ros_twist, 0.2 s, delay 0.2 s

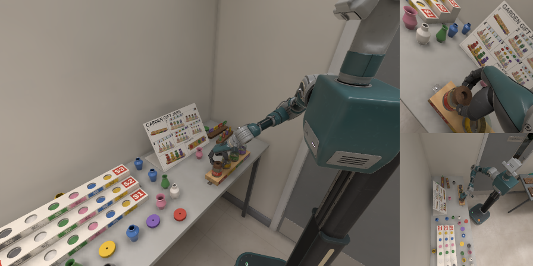R 385 -239 108, 2 3 -100, 98 -18 1, 40, tips 15 19 124, 24 73 126, 7 74 125, -10 43 56, -22 42 51. Base. Camera 349 553 780, 15 -84 -53, -98 -19 3

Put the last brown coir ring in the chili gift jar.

twist: {linear: {x: 0.001, y: -0.001, z: -0.003}, angular: {x: 0.00, y: 0.00, z: 0.00}}
gripper: {position: 0.025}
thumb: {thumb_x: 0.000, thumb_y: 0.000, thumb_z: 0.000}
index: {index_x: 0.000, index_y: 0.000, index_z: 0.000}
middle: {middle_x: 0.000, middle_y: 0.000, middle_z: 0.000}
ring: {ring_x: 0.000, ring_y: 0.000, ring_z: 0.000}
little: {little_x: 0.000, little_y: 0.000, little_z: 0.000}
cmd_vel: {linear: {x: 0.000, y: 0.000}, angular: {z: 0.00}}
